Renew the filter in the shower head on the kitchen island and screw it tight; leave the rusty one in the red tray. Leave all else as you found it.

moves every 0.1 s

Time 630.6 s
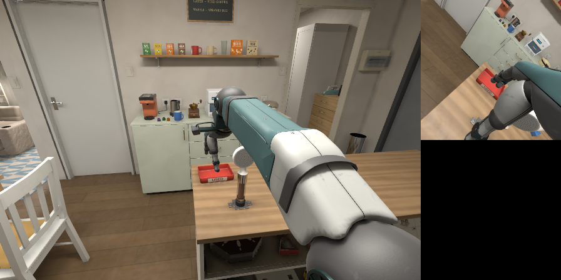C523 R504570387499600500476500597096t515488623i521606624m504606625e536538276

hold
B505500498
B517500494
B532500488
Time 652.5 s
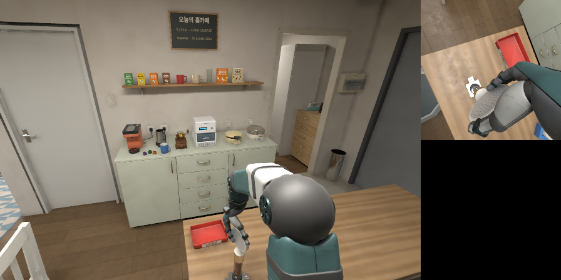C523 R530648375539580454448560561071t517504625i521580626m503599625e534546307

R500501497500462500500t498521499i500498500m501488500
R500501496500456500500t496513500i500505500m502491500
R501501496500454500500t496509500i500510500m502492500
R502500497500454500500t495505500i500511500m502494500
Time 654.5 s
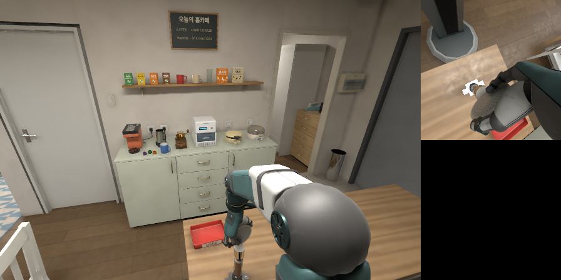C523 R533638375549580535435560454067t516508625i521576626m503603624e535541294

R512489511500518500500t498506500i500510500m501487501
R519509518500528500500t498503500i500510500m501488501
R523523523500533500500t498502500i500508500m501489501
R524530523500534500500t498501500i500506500m501491501
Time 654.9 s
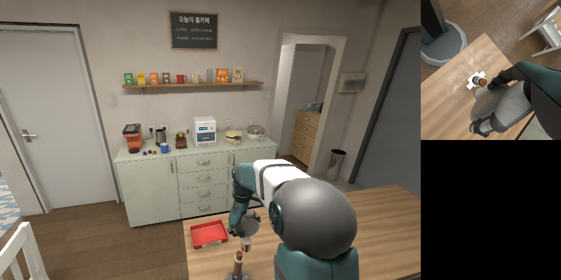C523 R541640381558580515422560481075t515504625i521587626m504601625e536544302

R524535522500533500500t499501500
R523539521501532500500t499505500i500501500m500490500
R520542519501528500500t500511500i500496500m500488500
R516544516500522500500t501520500i500490500m500487500
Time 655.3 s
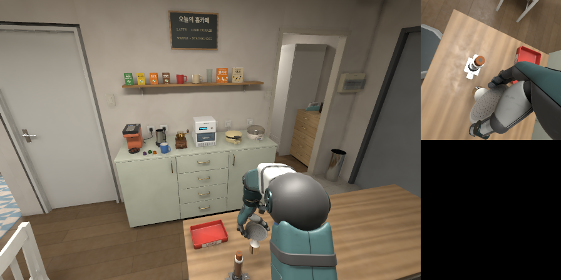C523 R549654388559580489422560515078t514502624i521590626m504599625e540553318

R512543512500516500500t501521500m500487500
R509540508501512500500t500515500i500497500m500490500
R505534504501507500500t499508500i500504500m501490500
R502528501t499505500i500507500m501490500
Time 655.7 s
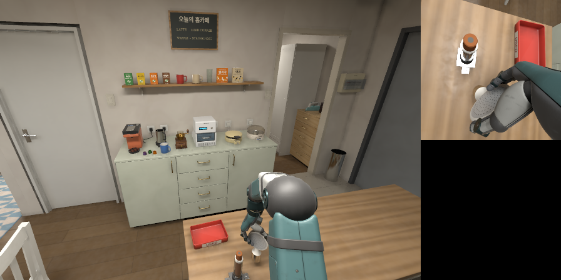C523 R554672392555580475427560533071t515505625i521582626m504601625e543562329

R500520500t499503500i500507499m501491500
R499513500t499502500i500505499
R499509500t499502500i500504499m500493500
R500507500t499502500i500503500
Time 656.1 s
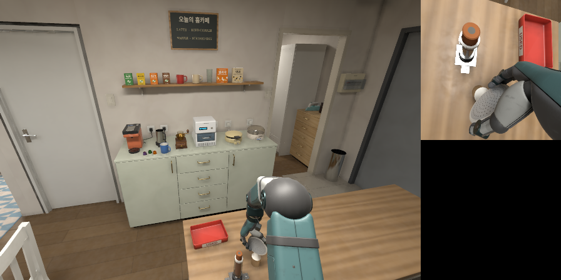C523 R554681393555580475427560533078t515502624i521590626m504600625e543565332

hold
Rt500503500i500502500
R500501500
hold
Rt500503501m500498501
R501501500500501500500t500501500m500499500
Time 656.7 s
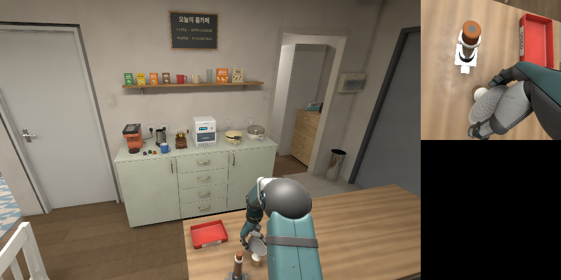C523 R554681393555580475427560533081t515499624i521593626m504597625e543565332

Rt500499500i500501500m500501500
R500500500500501500500t500497500i500503500m500504500
R500500500t500495500i500505500m500506500
Rt500488499i500509500m500509500
